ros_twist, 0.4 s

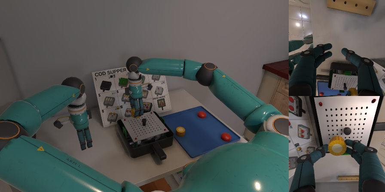R 584 -39 151, -1 1 -100, -99 16 1, 38, tips 0 -28 145, 12 28 146, -12 27 146. L 501 238 164, 0 0 -100, 100 -8 0, 24, tips 0 20 145, 12 -20 147, -12 -20 146. Base. Camera -96 362 712, 71 -47 -52, -55 -83 0

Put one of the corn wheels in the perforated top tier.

right_twist: {linear: {x: 0.014, y: 0.031, z: -0.060}, angular: {x: 0.01, y: 0.01, z: 0.00}}
right_gripper: {position: 0.023}
right_thumb: {thumb_x: 0.000, thumb_y: 0.000, thumb_z: 0.000}
right_index: {index_x: 0.000, index_y: 0.000, index_z: 0.000}
right_middle: {middle_x: 0.000, middle_y: 0.000, middle_z: 0.000}
left_twist: {linear: {x: 0.000, y: 0.000, z: 0.000}, angular: {x: 0.00, y: 0.00, z: 0.00}}
left_gripper: {position: 0.024}
left_thumb: {thumb_x: 0.000, thumb_y: 0.000, thumb_z: 0.000}
left_index: {index_x: 0.000, index_y: 0.000, index_z: 0.000}
left_middle: {middle_x: 0.000, middle_y: 0.000, middle_z: 0.000}
cmd_vel: {linear: {x: 0.000, y: 0.000}, angular: {z: 0.000}}
